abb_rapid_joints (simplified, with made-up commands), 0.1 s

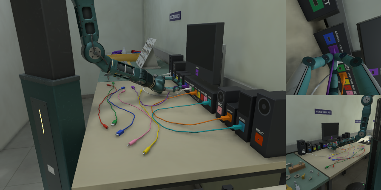R joints 27 -3 70 58 -18 -5, 490 -225 899, 71 -69 -15, -45 -61 65, 2, tips 0 -10 153, 9 5 154, -6 4 152. Torso joints 824. Base. Camera -515 -742 1210, 76 58 -30, 60 -80 -3
MoveAbsJ [27.3,-3.3,69.7,57.6,-18.4,-4.5], v10, fine, tool0;
g_MoveTo 1.5;
Set_thumb [0.0,-9.9,152.6];
Set_index [8.8,5.1,153.6];
Set_middle [-6.2,3.6,151.8];
Set_torso [824.2];
Set_base [0.0,0.0,0.0];

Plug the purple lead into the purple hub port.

MoveAbsJ [27.3,-3.2,69.5,57.5,-18.3,-4.4], v10, fine, tool0;
g_MoveTo 0.0;
Set_thumb [0.0,-2.7,149.2];
Set_index [-2.2,-1.4,147.2];
Set_middle [-5.9,3.8,151.7];
